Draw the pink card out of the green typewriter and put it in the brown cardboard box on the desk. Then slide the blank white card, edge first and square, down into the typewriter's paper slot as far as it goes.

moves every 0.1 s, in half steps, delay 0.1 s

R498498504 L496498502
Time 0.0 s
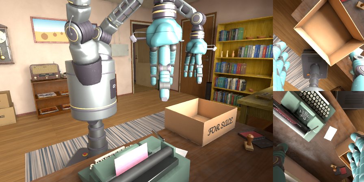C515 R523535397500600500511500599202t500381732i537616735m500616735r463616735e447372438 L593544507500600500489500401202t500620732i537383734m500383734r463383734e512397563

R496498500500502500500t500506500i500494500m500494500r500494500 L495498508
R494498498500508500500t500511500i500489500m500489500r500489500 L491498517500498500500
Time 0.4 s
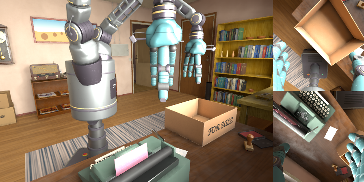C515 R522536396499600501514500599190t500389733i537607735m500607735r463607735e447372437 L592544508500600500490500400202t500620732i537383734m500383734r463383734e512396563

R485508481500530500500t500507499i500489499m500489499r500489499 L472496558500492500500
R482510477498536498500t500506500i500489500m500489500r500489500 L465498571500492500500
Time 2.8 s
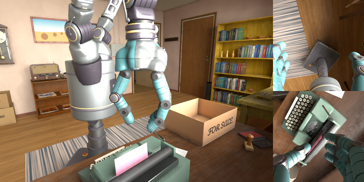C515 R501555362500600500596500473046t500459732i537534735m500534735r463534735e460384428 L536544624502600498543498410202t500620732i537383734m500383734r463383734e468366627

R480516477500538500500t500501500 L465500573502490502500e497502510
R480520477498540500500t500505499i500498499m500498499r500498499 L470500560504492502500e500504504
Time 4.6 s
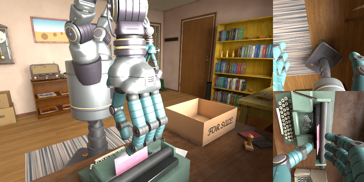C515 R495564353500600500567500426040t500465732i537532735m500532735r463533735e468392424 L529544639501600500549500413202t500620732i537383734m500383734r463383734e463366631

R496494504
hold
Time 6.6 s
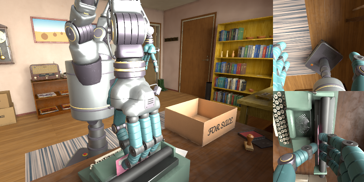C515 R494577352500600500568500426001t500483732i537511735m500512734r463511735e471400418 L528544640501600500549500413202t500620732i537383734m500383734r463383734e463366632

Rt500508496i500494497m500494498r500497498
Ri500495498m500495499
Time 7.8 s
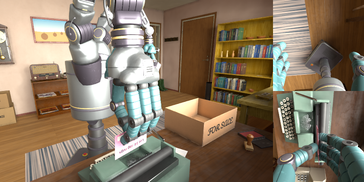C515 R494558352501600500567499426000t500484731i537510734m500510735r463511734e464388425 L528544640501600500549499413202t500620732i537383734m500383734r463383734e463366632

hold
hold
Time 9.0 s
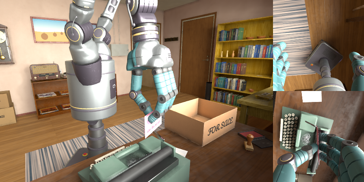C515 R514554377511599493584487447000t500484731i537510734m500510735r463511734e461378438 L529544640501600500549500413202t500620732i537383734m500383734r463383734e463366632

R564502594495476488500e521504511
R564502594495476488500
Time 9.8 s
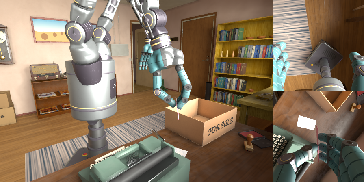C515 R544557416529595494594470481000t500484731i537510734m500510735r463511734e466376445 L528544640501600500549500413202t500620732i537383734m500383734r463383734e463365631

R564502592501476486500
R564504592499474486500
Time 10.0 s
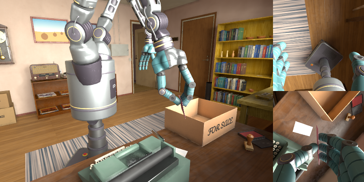C515 R549557423533594496594467487000t500484731i537510734m500510735r463511734e467376446 L528544640501600500549500413202t500620732i537383734m500383734r463383734e463365631

R564502590501474486500
R564502592501474486500
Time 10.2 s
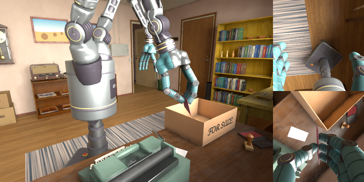C515 R556558432537593498593463496000t500484731i537510734m500510735r463511734e469378446 L528544640501600500549500413202t500620732i537383734m500383734r463383734e463365631

R564502590503476486500
R564504592503474486500
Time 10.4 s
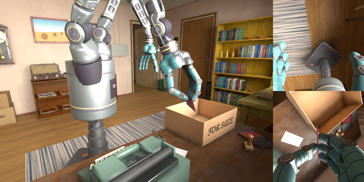C515 R563559441541591501591459505000t500484731i537510734m500510735r463511734e472379445 L528544640501600500549500413202t500620732i537383734m500383734r463383734e463365631

R566504590505474488500
R566504588505474486500
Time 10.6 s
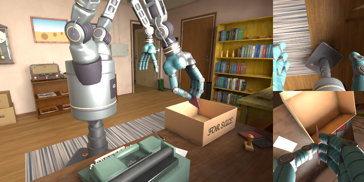C515 R570559450544590505589456512000t500484731i537510734m500510735r463511734e475382444 L528544640501600500549499413202t500620732i537383734m500383734r463383734e463365631

R566502588505476486500
R566504588505476486500
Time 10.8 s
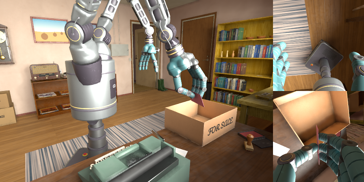C515 R577560459547588510586452519000t500484731i537510734m500510735r463511734e478385443 L529544640501600500549499413202t500620732i537383734m500383734r463383734e463365631

R566506588507474485500t500506498i500497499m500494497r500496498
R564514584507474485500
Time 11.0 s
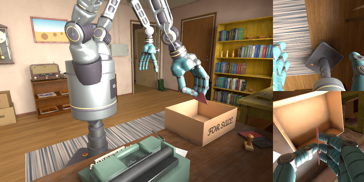C515 R586561470549585517581448528000t500484731i537510734m500510735r463511734e484391440 L528544640501600500549499413202t500620732i537383734m500383734r463383734e463365631

R561528576507476485500
R559542568507476485500
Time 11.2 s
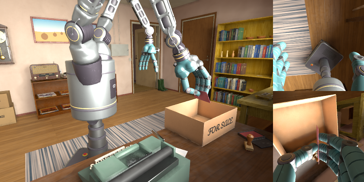C515 R593564478551583522576444534000t500484731i537510734m500510734r463511734e489398437 L528544640501600500549499413202t500620732i537383734m500383734r463383734e463365631

R554562559507476485500
R549576549507478487500
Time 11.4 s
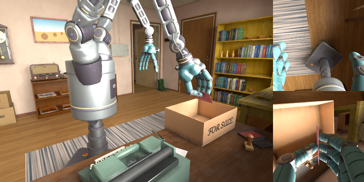C515 R597568483552581527572442538000t500484731i537510734m500510734r463511734e491402435 L528544640501600500549499413202t500620732i537383734m500383734r463383734e463365631

R543588541507482489500
R538592536507488491500
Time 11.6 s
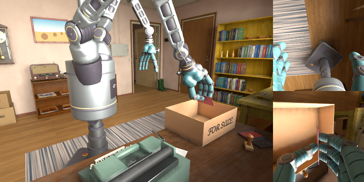C515 R602576489551579532567439543000t500484731i537510734m500510734r463511734e496413430 L528544639501600500549499413202t500620732i537383734m500383734r463383734e463365632

R534598530506492494500
R530600524
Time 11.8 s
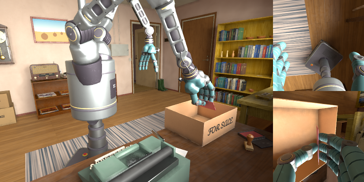C515 R607588493551578537564437545000t500484731i537510734m500510734r463511734e503432426 L528544639501600500549499413202t500620732i537383734m500383734r463383734e463365632

R525594518
R521584515500502496500
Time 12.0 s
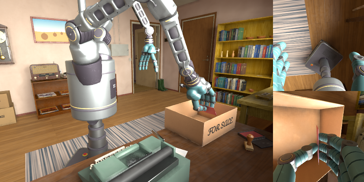C515 R610596495551577538563437545000t500484731i537510734m500510734r463511734e505437426 L528544639501600500549499413202t500620732i537383734m500383734r463383734e463365632

R517564511
R511548507
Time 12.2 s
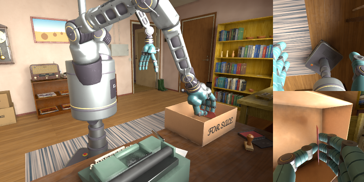C515 R613606497552577538562436545000t500484731i537510734m500510734r463511734e510450427 L529544640501600500549499413202t500620732i537383734m500383734r463383734e463365632

R506528502
R500516502
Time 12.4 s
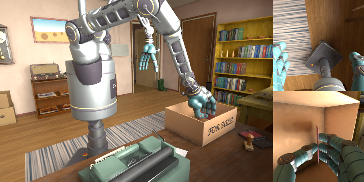C515 R614609498552577538562436544000t500484731i537510734m500510734r463511734e510452427 L528544640501600500549499413202t500620732i537383734m500383734r463383734e463365632

R500504498
hold
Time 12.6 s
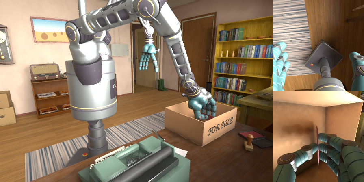C515 R614610497552576537562436544000t500484731i537510734m500510734r463511734e511454427 L528544640501600500549499413202t500620732i537383734m500383734r463383734e463365632

hold
R498498502
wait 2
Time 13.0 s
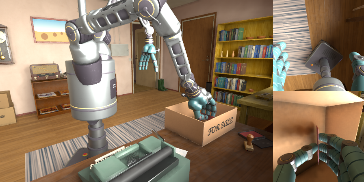C515 R614610497553577537562436544000t500484731i537510734m500510734r463511734e511454427 L528544640501600500549500413202t500620732i537383734m500383734r463383734e463365632

Rt500503499i500498499m500497499r500498499
Rt500499500i500499500m500499500r500499500
Ri500501500m500501500r500501500
Rt500498500i500502500m500502500r500502500
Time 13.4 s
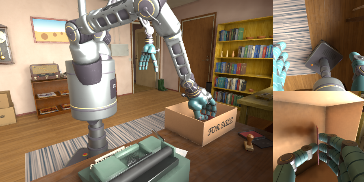C515 R614610497553577537562436544000t500483732i537510735m500511735r463511734e511454428 L528544640501600500549500413202t500620732i537383734m500383734r463383734e463365632

Rt500498500i500503500m500503500r500503500
Rt500497500i500503500m500503500r500503500
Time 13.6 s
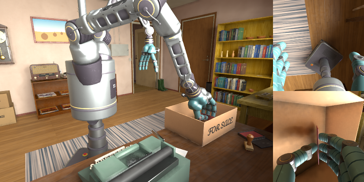C515 R614610497553577537562436544002t500482732i537512735m500512735r463512734e511454428 L528544640501600500549500413202t500620732i537383734m500383734r463383734e463365632

Rt500492500i500511500m500511500r500509500
Rt500487500i500516500m500515500r500514501
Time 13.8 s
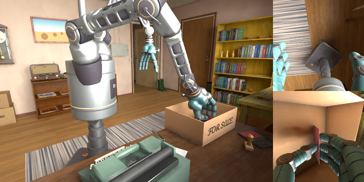C515 R614610497553577537562436544008t500479732i537515735m500516735r463516734e511454428 L528544640501600500549500413202t500620732i537383734m500383734r463383734e463365632

Rt500483500i500519500m500519500r500518501
Rt500481500i500519500m500519500r500519500
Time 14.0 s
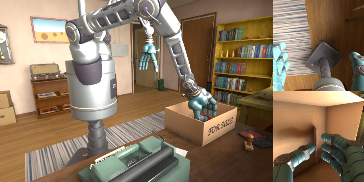C515 R614610497553577537562436544023t500472732i537524734m500524735r463524734e511454428 L528544640501600500549500413202t500620732i537383734m500383734r463383734e463365632

Rt500480500i500518500m500518500r500519500
Rt500480500i500518500m500518500r500519500
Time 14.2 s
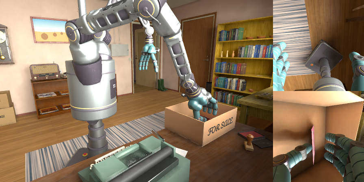C515 R614610497553577537562436544047t500461732i537536735m500536735r463535734e511454428 L528544640501600500549500413202t500620732i537383734m500383734r463383734e463365632

Rt500481500i500518500m500518500r500518500
Rt500481500i500518500m500518500r500518500
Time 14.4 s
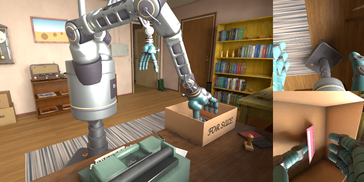C515 R614610497553577537562436544075t500446732i537550735m500550735r463550735e511454428 L528544640501600500549500413202t500620732i537383734m500383734r463383734e463365632

Rt500481500i500518500m500518500r500518500
Rt500481500i500518500m500518500r500518500
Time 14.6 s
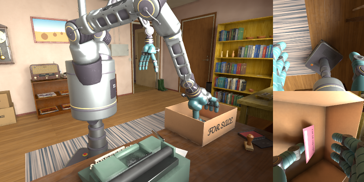C515 R614610497553577537562436544097t500435732i537561735m500561735r463561735e511454428 L528544640501600500549500413202t500620732i537383734m500383734r463383734e463365632

Rt500488500
Rt500489500r500507500
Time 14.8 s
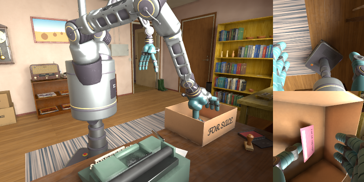C515 R614610497553576537562436544110t500431732i537569735m500569735r463569735e511454428 L528544640501600500549499413202t500620732i537383734m500383734r463383734e463365632

Rt500489500
R494502502t500488500
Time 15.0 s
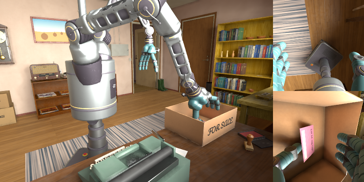C515 R614610497553577537562436544115t500430732i537573735m500573735r463573735e511453428 L528544640501600500549499413202t500620732i537383734m500383734r463383734e463365631

Rt500487500i500501500
Rt500487500
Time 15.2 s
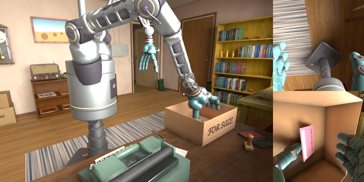C515 R614609497553577537562436544116t500429732i537573735m500573735r463573735e511453428 L528544640501600500549499413202t500620732i537383734m500383734r463383734e463365631

Rt500486500m500501500
Rt500485499
R492502501t500485499
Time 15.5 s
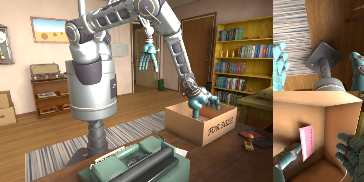C515 R614609498553577537562436545117t500428732i537573735m500573735r463573735e512453428 L528544640501600500549499413202t500620732i537383734m500383734r463383734e463365631

R490500499t500484499
R484490495500502502500
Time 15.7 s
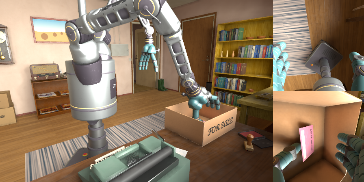C515 R614609497553577537562436545120t500425732i537573735m500573735r463573735e511452428 L528544640501600500549499413202t500620732i537383734m500383734r463383734e463365631

R477476489500504502500
R473454488498508504500
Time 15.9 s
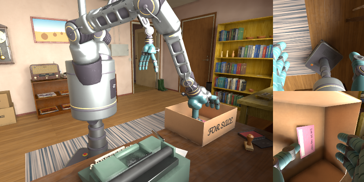C515 R612608497552577536563437544127t500418732i537573735m500573735r463573735e511449428 L529544639501600500549500413202t500620732i537383734m500383734r463383734e463365631

R469434488495514508500t500503500
R469418490493518515500t500509501e502390564
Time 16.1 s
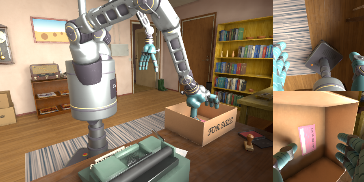C515 R610605495553578535565437543132t500413731i537573735m500573735r463573735e510445429 L529544639501600500549500413202t500620732i537383734m500383734r463383734e463365632

R471416490491520517500t500510501
R473420486489522519500
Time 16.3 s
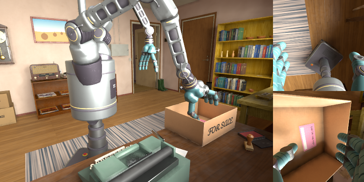C515 R606595493551581529571441538127t500418732i537573735m500574735r463573735e509427438 L528544640501600500549500413202t500620732i537383734m500383734r463383734e463365631

R471424480489522521500t500504500
R468428476489524521500
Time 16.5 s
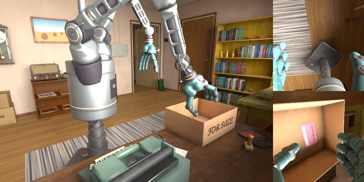C515 R604589492549583524576445535124t500421732i537573735m500574735r463574735e509421443 L528544640501600500549500413202t500620732i537383734m500383734r463383734e463365632

R460434467489526523500
R451442455490528525500
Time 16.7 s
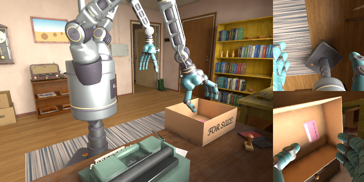C515 R600581488545588517583452529122t500423732i537574735m500574735r463574735e506404459 L529544640501600500549500413202t500620732i537383734m500383734r463383734e463365631

R440454442492530527500
R433472430492532527500
